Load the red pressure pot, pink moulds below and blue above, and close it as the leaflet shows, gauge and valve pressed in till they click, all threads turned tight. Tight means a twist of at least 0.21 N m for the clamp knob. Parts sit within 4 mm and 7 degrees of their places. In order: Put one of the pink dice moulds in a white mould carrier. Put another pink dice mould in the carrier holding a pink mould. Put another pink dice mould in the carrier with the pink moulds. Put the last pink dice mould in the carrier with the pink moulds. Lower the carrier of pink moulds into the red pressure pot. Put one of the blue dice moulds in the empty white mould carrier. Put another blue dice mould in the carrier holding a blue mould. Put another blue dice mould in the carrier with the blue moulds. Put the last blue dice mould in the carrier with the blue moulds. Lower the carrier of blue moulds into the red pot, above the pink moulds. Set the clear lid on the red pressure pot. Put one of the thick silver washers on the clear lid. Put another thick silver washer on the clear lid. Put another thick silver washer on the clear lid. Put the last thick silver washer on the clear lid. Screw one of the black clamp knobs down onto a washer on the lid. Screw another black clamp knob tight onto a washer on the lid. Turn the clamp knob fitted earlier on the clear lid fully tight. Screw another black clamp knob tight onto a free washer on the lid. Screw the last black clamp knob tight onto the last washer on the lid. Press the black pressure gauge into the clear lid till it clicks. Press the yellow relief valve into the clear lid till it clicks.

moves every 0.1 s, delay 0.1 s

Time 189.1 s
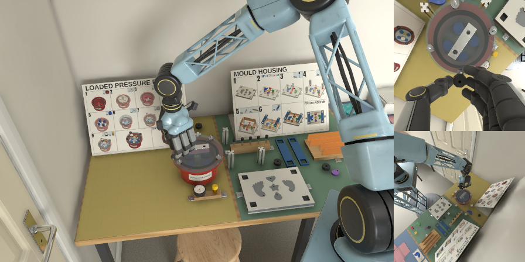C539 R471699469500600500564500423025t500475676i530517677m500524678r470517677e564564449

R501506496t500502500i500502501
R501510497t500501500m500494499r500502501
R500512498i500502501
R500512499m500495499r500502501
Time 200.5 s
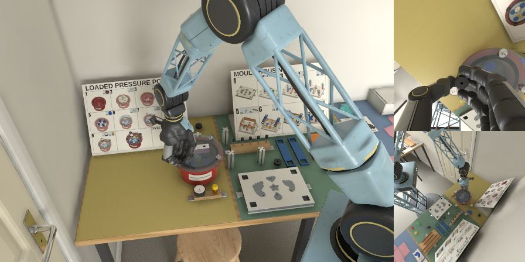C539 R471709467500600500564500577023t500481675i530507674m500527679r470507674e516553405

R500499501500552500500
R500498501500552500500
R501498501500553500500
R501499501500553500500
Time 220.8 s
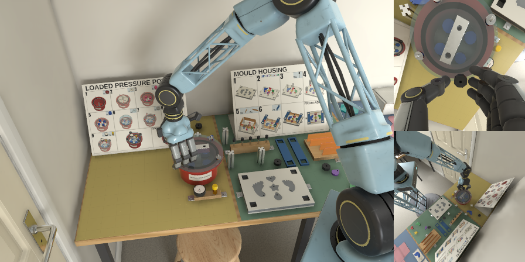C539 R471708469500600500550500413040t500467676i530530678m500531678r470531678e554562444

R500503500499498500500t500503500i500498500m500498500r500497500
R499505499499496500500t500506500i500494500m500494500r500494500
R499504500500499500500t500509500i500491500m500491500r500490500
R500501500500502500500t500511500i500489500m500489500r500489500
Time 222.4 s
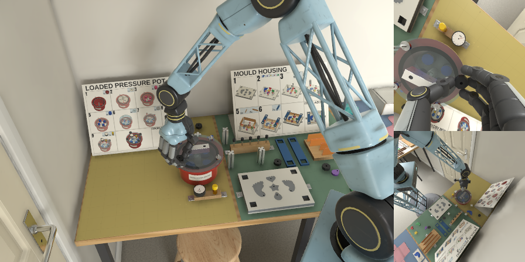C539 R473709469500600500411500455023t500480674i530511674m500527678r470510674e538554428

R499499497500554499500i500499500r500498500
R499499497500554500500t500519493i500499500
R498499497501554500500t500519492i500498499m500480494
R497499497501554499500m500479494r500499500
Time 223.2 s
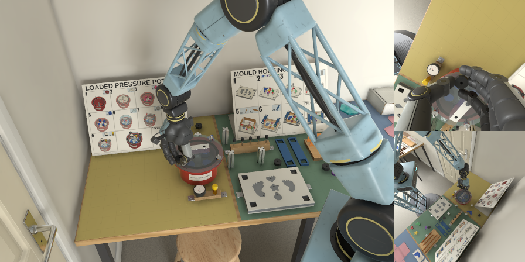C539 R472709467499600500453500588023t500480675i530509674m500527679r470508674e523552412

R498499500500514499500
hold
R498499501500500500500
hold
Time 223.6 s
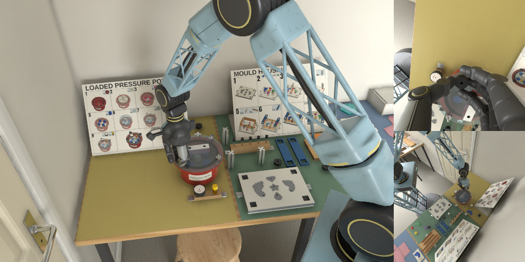C539 R472709467500600500465500594023t500480675i530509674m500527679r470508674e521552410

Rt500516494i500499500m500482495
Rt500506498m500493498
Rt500500499i500501500m500501500
Rt500500499r500501500
Rt500500499i500502500m500501500r500502500
Rt500500499i500502500m500501500
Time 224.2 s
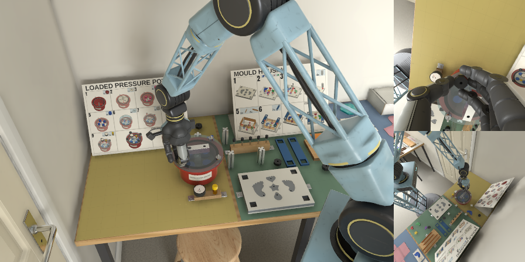C539 R472709467500600500465500594028t500477675i530509673m500529679r470509674e521552410

Rt500499500i500504500m500503500r500503500
Rt500494500i500511502m500505500r500510502
Rt500489500i500517503m500507499r500518503
Rt500489500i500516503m500504499r500517503
Rt500494501i500511503r500515503
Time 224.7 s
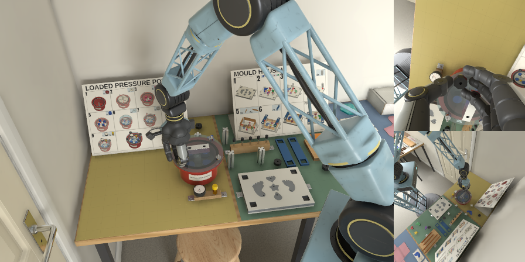C539 R472709467500600500465500594040t500471675i530522676m500534679r470518675e521552410

Ri500506502m500499500r500515503
Rm500498500r500516503
Rm500497500r500518503
R501499502i500501500m500497500r500519503
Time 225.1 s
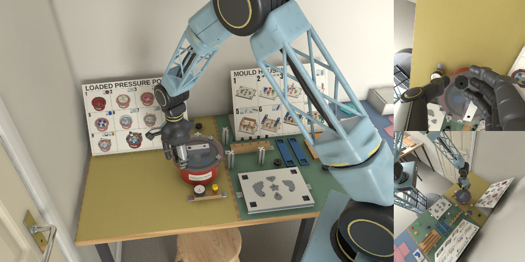C539 R471709467500600500465500594044t500466676i530530678m500534678r470522676e521552410

R501487503500499500500r500519503
R502474506500496500500r500518503
R504473519500482500500
R506481533500466499500r500496500
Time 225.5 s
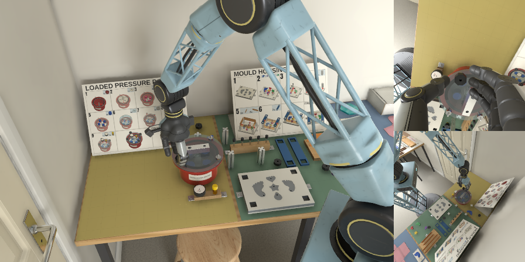C539 R472702468500600501460499592041t500466676i530531678m500531678r470541679e525549409

R508491543500457498500r500490499
R508495545500454499500r500489499
R508495543501455499500
R508496542501456500500
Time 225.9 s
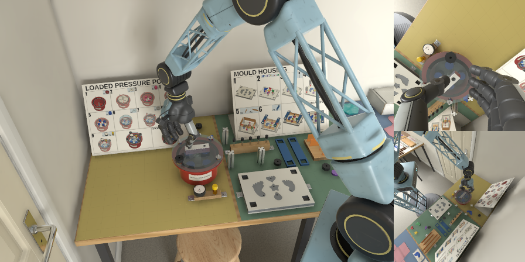C539 R475698483501600501419500559041t500466676i530531678m500531678r470534679e531551418

R507497541501457500500
R507497541502457500500e524512531
R507497541502457500500e525513530
R507496540502458501500
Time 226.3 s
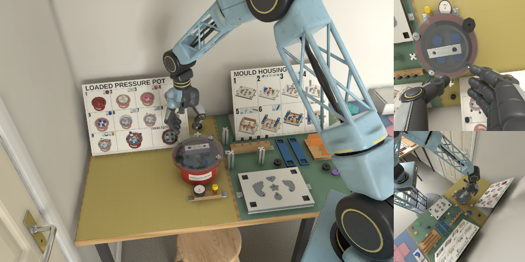C539 R478696503500600504400500491041t500466676i530531678m500531678r470531678e543558435

R508497540501459501500
R507497539501459501500
R507497538501460502500
R507497537501461502500
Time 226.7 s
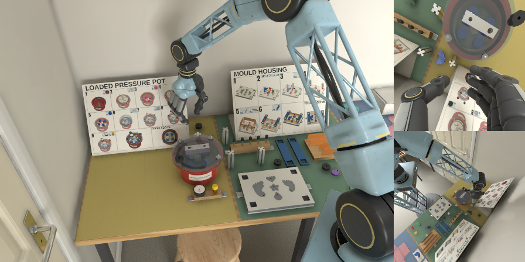C539 R481695520496600504423500436041t500466676i530531678m500531678r470531678e553566446

R507496538501461502500
R506497538501460502500e524530529
R506499537501461502500e526536532
R507501537501462502500e521539530
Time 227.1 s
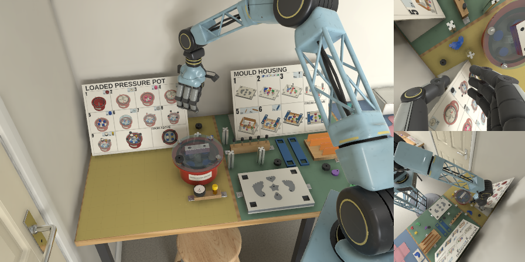C539 R484693536492600502470499404041t500466676i530531678m500531678r470531678e563578459

R506513537500463502500e511545528
R505529535500464501500e503552527
R504546526500473501500
R502558513501486501500
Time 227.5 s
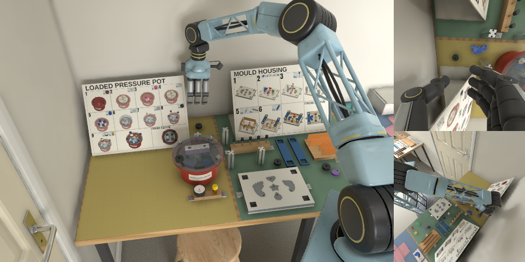C539 R487698549490599498517499401041t500466676i530531678m500531678r470531678e566593468

R500555502
R498543499501499500500
R499525499
R500511499
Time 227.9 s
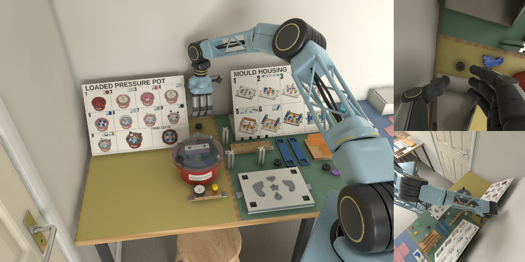C539 R487721553490599496530499405041t500466676i530531678m500531678r470531678e564609473

hold
hold
R500501500
R500511499500499500500
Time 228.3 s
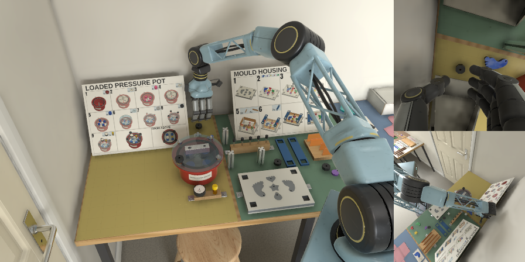C539 R487722552490599497530500405041t500466676i530531678m500531678r470531678e564609473

R499522499500498500500
R499528499500497500500
R499527500
R500523499
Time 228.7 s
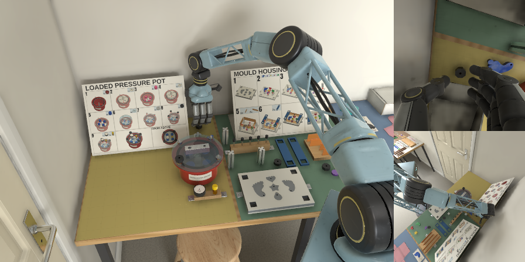C539 R487730552490599496532500405041t500466676i530531678m500531678r470531678e563614474

R500520499
R500512499
hold
hold
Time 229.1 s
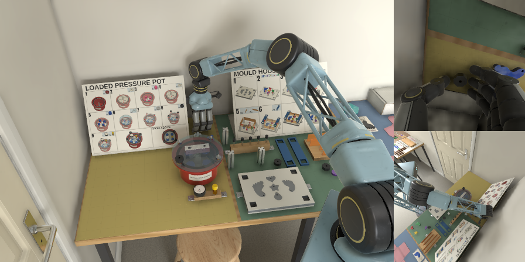C539 R487737552490599496533500405041t500466676i530531678m500531678r470531678e562619475

hold
Rt500504500i500498501m500496500r500496500
Rt500505500i500496501m500495500r500494500
Rt500505500m500495500
Rt500505500i500495500m500495500r500494500
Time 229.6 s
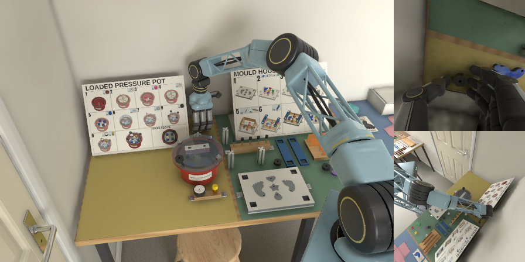C539 R487737552491599496533500405033t500470676i530530678m500527678r470527678e562619475

R500502501t500505500i500494500m500495500
hold
Rt500501500i500494500m500499500
Rt500505498i500498499m500497499r500497499
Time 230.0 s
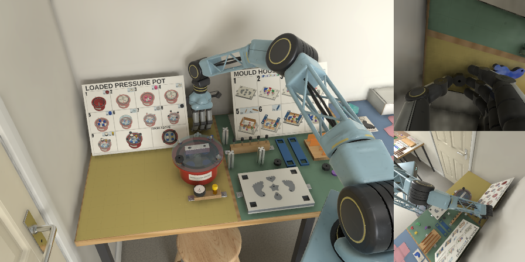C539 R487737552491600496533499405027t500474676i530526678m500524679r470523678e562619475

Rt500513495i500495498m500492497r500493498
Rt500519493i500493498m500489497r500491497
R501493500t500516494i500495498m500489496
R501479500t500512496i500495499m500486496
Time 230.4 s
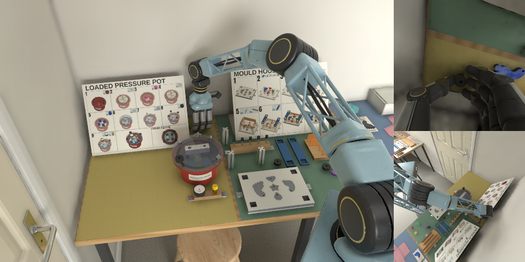C539 R487737552490599496533500405024t500479674i530520677m500526679r470516676e562619475

R500460500t500507498i500498500m500487496r500499500
R500445499t500504500i500500501m500488497r500501501
R502440491t500502500i500503501m500489497r500503501
R506443478t500501500i500504501m500490497r500503501
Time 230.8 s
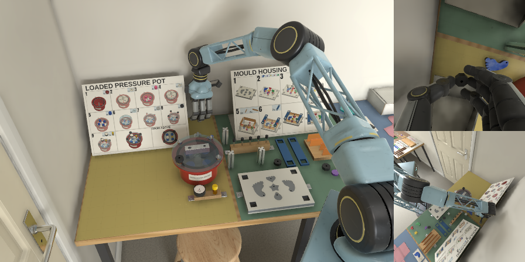C539 R488717551490599497533500405025t500479675i530519677m500527679r470515676e565604472

R510455463t500501500i500504501m500492498r500504501e525449483
R514470450t500500499i500503501
R516483442499499500500t500500499i500503501m500494499r500503501
R517488437t500501500
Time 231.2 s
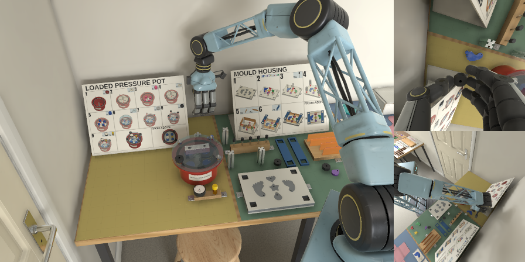C539 R493703532490599498533501406026t500476676i530523678m500525679r470518677e576582463

R516490437499499500500i500501500m500493498
R516492440t500506499i500498500m500492498r500499500
R514493448t500507498i500498499r500498500
R510495460t500506498m500494498
